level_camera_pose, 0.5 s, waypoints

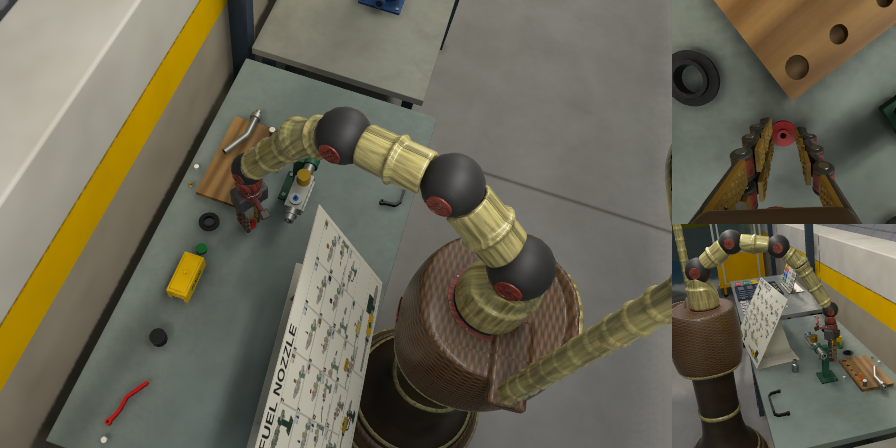R -103 1531 783, -1 100 0, 81 1 59, 27. Base. Camera 1556, 8 89 45, 100 -9 0
R474883446499600500581501559027 B500500500

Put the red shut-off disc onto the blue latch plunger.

R474883446499600500581501559010
